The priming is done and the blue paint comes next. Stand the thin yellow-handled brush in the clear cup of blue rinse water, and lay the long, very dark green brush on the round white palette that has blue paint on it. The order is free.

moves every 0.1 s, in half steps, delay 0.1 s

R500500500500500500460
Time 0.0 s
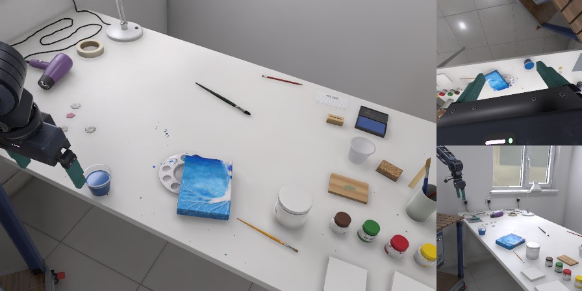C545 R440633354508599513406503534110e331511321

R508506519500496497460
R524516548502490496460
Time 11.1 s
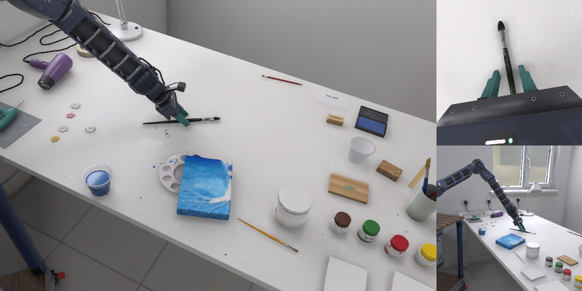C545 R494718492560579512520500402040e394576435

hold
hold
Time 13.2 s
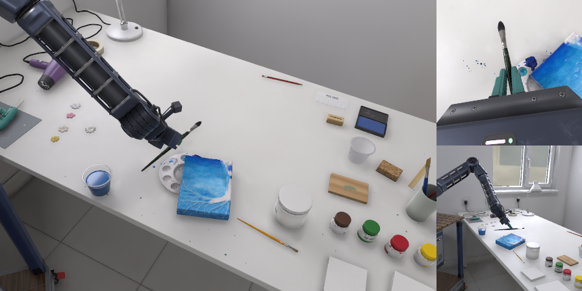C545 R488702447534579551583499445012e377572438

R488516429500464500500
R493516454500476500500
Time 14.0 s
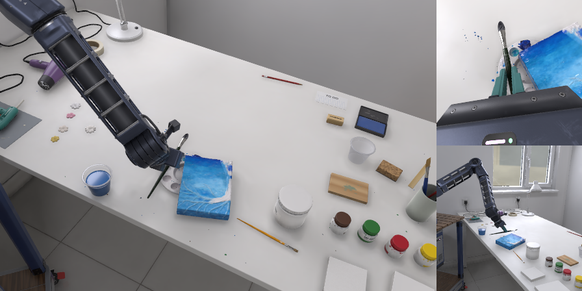C545 R486705433520579558594500467012e389574436

R500544500e515538519
R500542500
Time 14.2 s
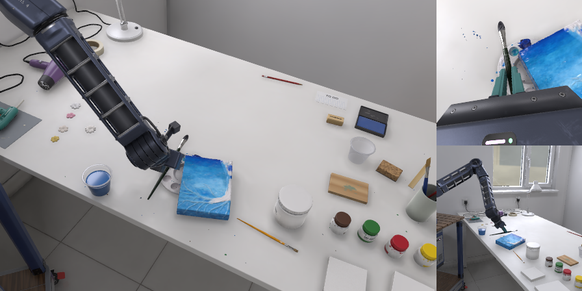C545 R486708433520579558594500467012e390576437

R502532499
R502524499
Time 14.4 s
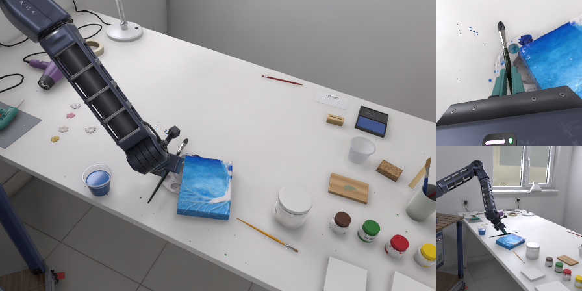C545 R486712433520579558595500467012e392580438

R500514500
hold
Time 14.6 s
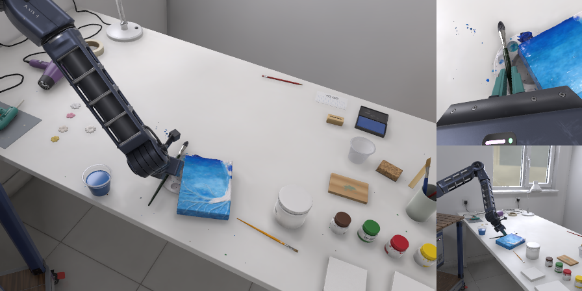C545 R486714433520579558594500467012e393581439

hold
R500500500500500500517
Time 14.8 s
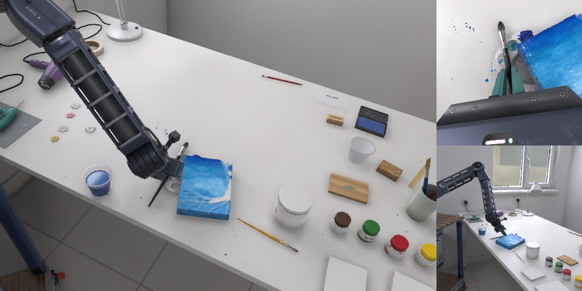C545 R486715433520579558594500467012e393582439

hold
hold
hold
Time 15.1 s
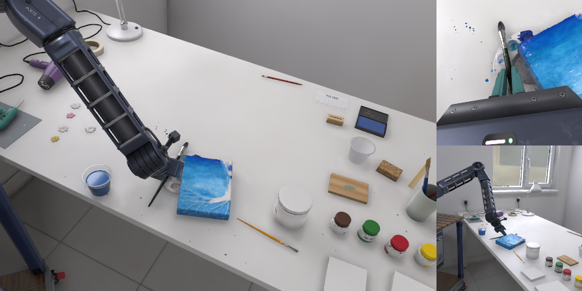C545 R486715433520579558594500467017e393582439

hold
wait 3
R502466499498498494504e481480495
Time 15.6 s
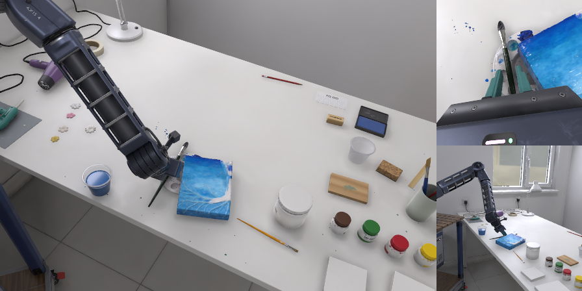C545 R486715433520579558594500467029e393582439

R507436496495496488500e464460491
R518420488491492476500e455460493
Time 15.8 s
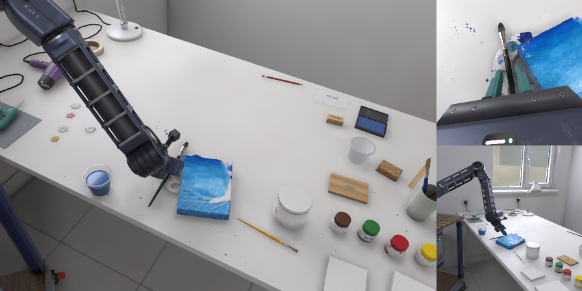C545 R486712433521579557595498468029e392581439

R533434478486488470500e457478502
R543448470481484464500e465500511
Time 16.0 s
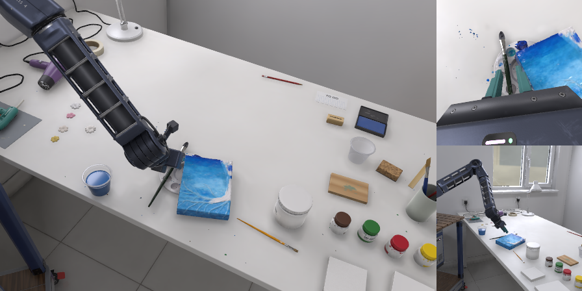C545 R488705431526579556595490471031e388577438

R550460466478484464500e473516517
R553468464476484465500e478526523
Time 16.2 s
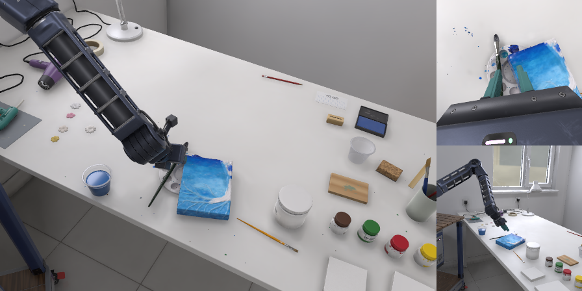C545 R492700429532579552595477477033e385576439

R554474465473486468500e482534525
R553480464472486469500e484540528
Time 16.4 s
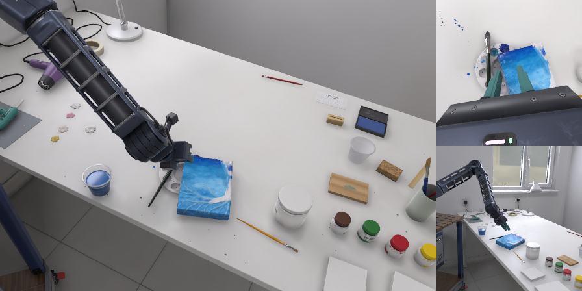C545 R497697425538579548592465484033e383578441

R552484462470486470500e487546529
R552486462469484471500e492552528
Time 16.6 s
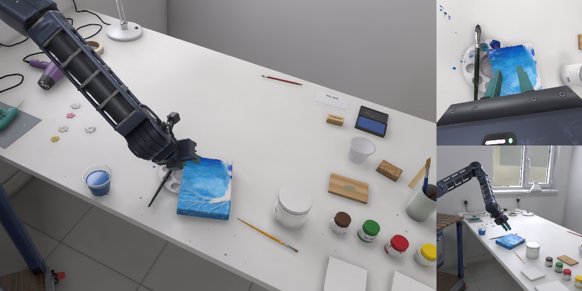C545 R502695422544580542589455492033e381582443

R553488464467484476500e494556528
R553490461465484477500e499560527
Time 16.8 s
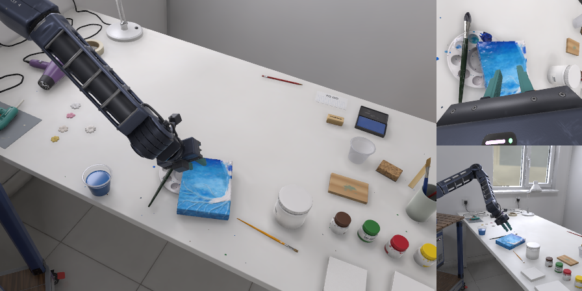C545 R507694418549579536585447502033e380586446

R553492461464486478500e502562527
R553494461463486481500e505562525
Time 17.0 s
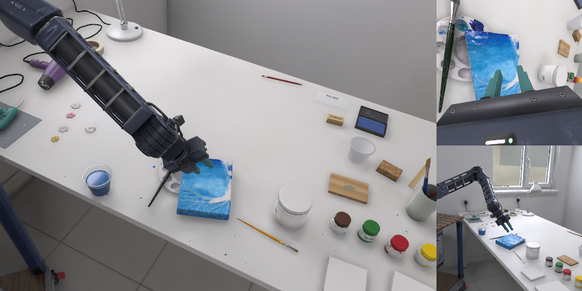C545 R512693415552580530581442512033e381592448

R552496462460486483500e508564522
R551498458460484486500e514564520
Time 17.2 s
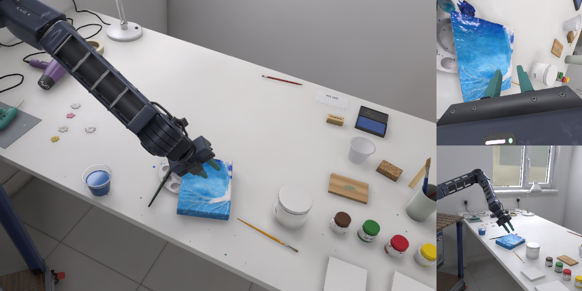C545 R517693411556580523576440523033e381597450

R551498461460484489500e517566517
R552502460460484492500
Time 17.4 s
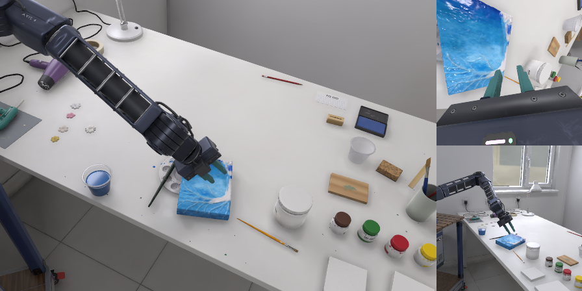C545 R522693407558580515572441535033e382603452

R551504461458486493500
R549506459458486496500
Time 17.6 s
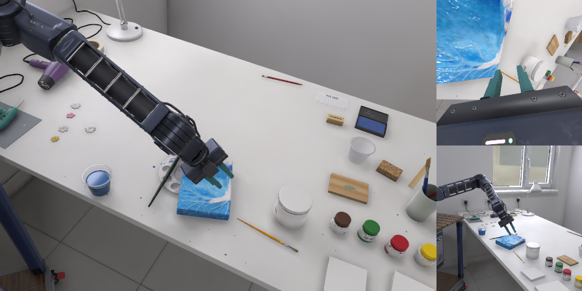C545 R527693404559580508569444547033e384609453

R549506459459484497500e531564506
R551508461460484502500e535564502
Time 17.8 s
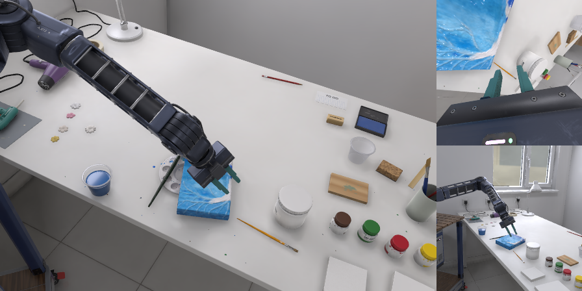C545 R531693400560580500566451557033e387614454

R548512461460484505500e537566501
R548514461460484507500
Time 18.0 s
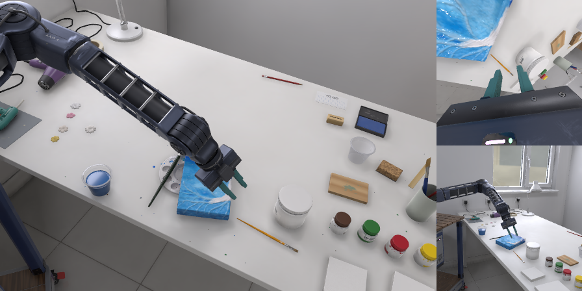C545 R536694396560580493563459566033e390620454

R546520462459484510500
R546524462461484512500
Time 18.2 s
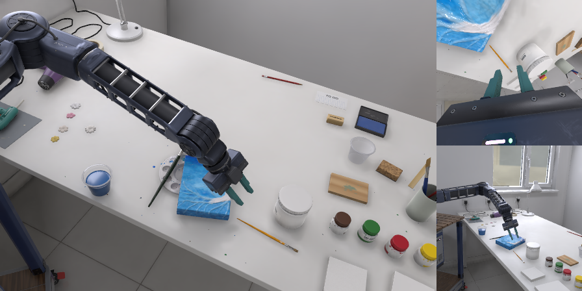C545 R540696393558580485560470574033e394626454

R543532464462486513500
R534540469466486515500e538568489
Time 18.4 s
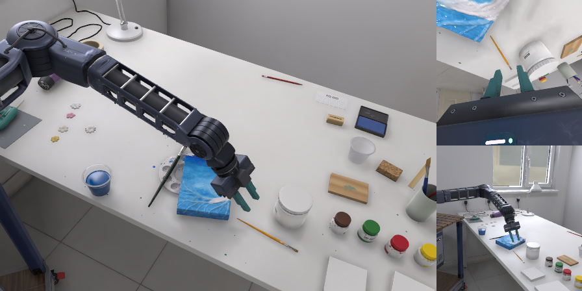C545 R545698389556580478557482580033e398631453

R525546477472488513500
R513534487484492508500
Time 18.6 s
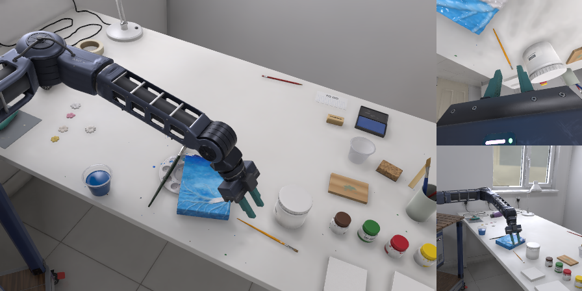C545 R548702386553580471554494584033e402637452

hold
hold
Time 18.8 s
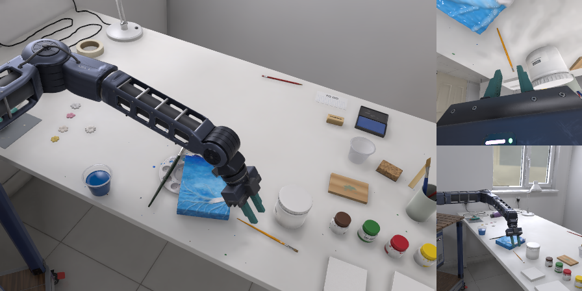C545 R549705385551580469552500585033e404642451

hold
hold
R509520495
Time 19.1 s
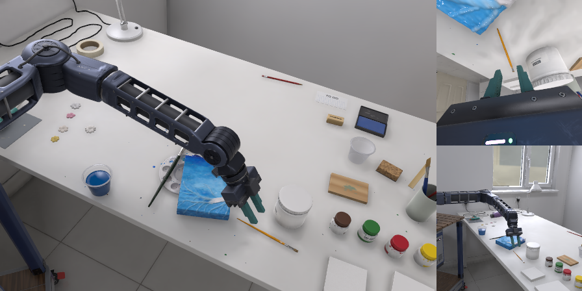C545 R549705385551580469552500585033e404642451

R515540490
R520554486500498500500
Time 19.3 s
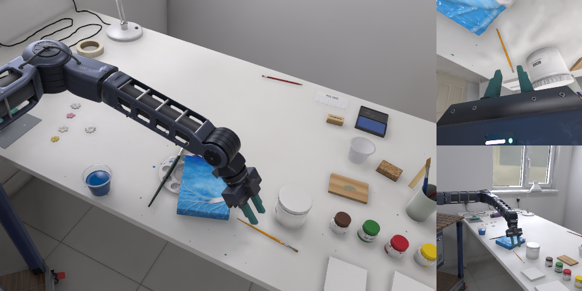C545 R550707385551580469552500585033e405643451

R517550489e521532491
R512542490
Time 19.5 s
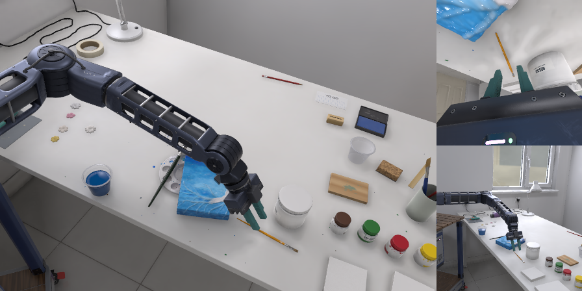C545 R552712384552580469552500586033e407645450

R509534495
hold
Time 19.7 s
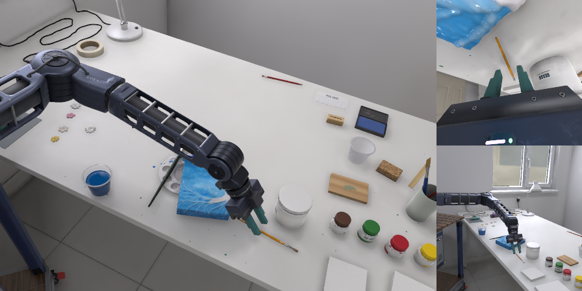C545 R553716383552580469551500586033e409648449

R502508499
hold
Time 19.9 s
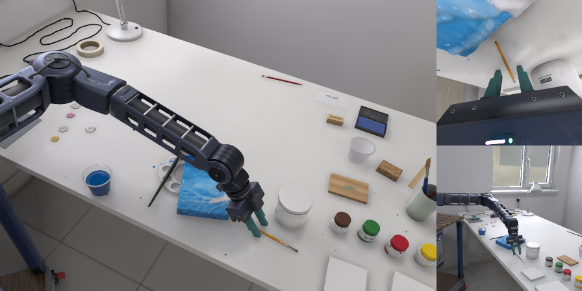C545 R553718383552580469551500586033e409649449

hold
R500500500500500500468
hold
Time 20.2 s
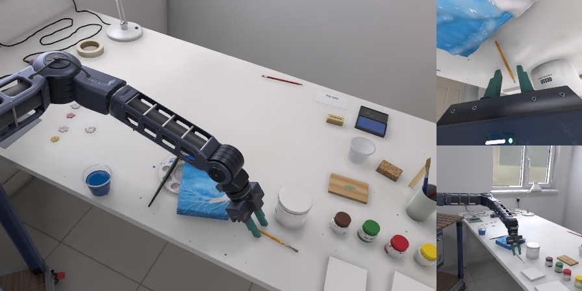C545 R553718382552580469551500586033e409649449

hold
hold
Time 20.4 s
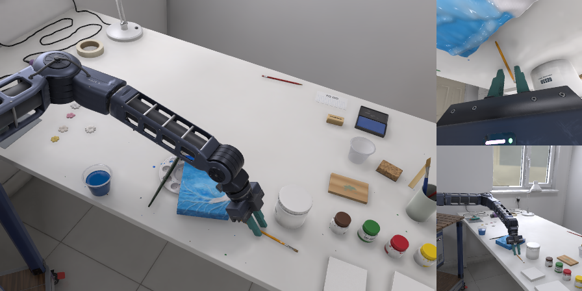C545 R553718382552580469551500586012e409649449

hold
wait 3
R494466502505504496500
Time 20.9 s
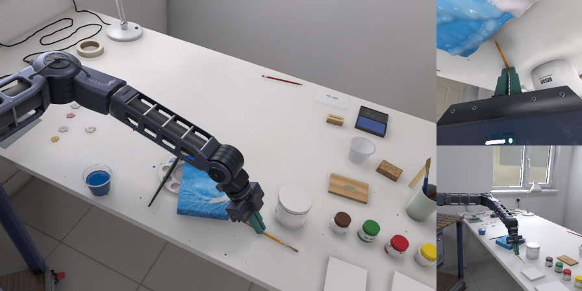C545 R553718382552580469551500586004e409649449

R487434506512510493500
R467408514521518491500e464432516
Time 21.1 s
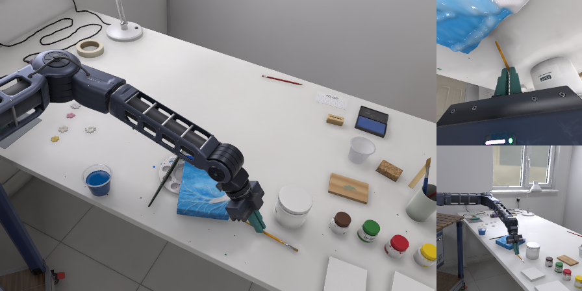C545 R553715383552580470553498585004e409648449

R444408520527524488500e445428522
R424414527530526486500e424426527
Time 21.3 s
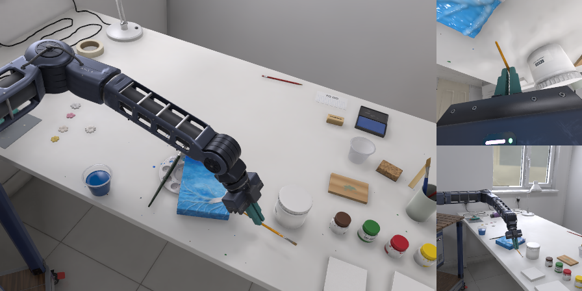C545 R549706384553580473557490581004e406642450

R410426530531526487500e411426527
R403438533532526489500e404432525
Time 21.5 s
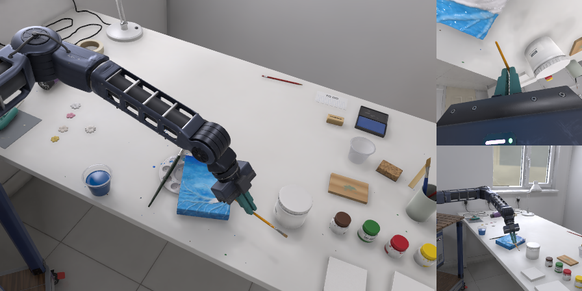C545 R542698387555580476563479574004e400635453

R397446536531528490500e397436523
R393452537532528492500e393436518
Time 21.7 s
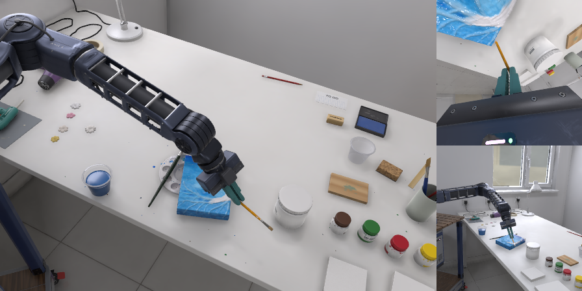C545 R533693390556580480568469566004e391628455

R390456536532528492500e389438514
R390462536533526493500e388440509
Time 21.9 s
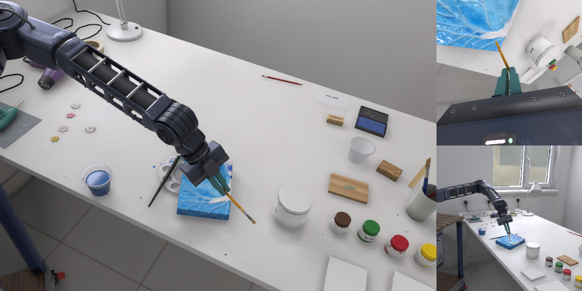C545 R523688393557580483573460556004e381622457

R388466538533526493500e386442503
R388470538533526496500e384444497
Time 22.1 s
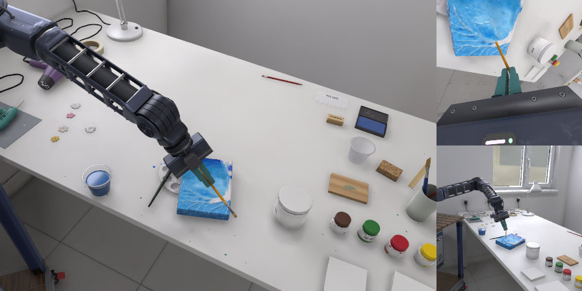C545 R512685397558581487576453545004e370617458

R388470538533528496500e380446493
R387472539533528496500e378446487
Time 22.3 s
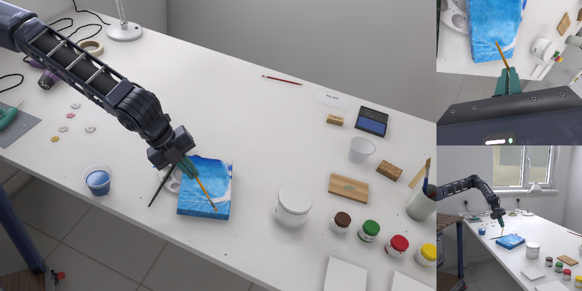C545 R502682400558581491578447533004e359611458

R386476537533528499500e375448481
R384478539533526499500e376448475
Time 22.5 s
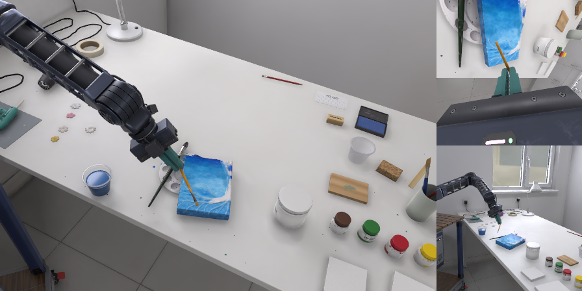C545 R491679404559581494580443520004e348607457

R384480539534526500500e375450468
R384482539534526500500e374452461
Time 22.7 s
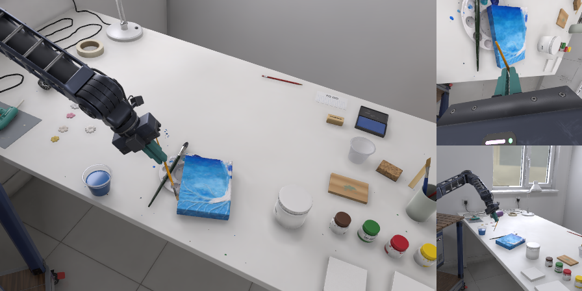C545 R480677407559581498581442507004e336602455

R384486539534528503500e374456454
R384488539532528505500e374458448
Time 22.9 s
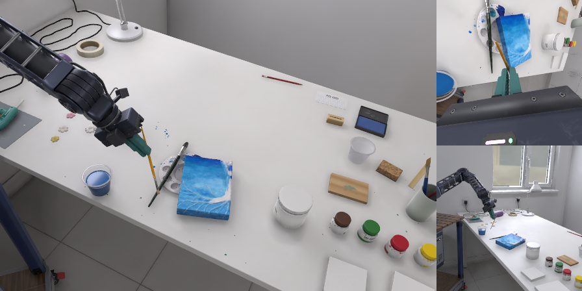C545 R470676411558581502581442493004e324597452

R384488539532528505500e374460441
R383492537532526505500e374464435
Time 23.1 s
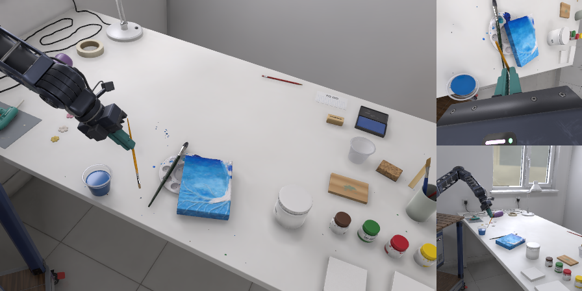C545 R459675415558581505580444479004e312593447

R384496539532526507500e379470432
R396504534529524507500
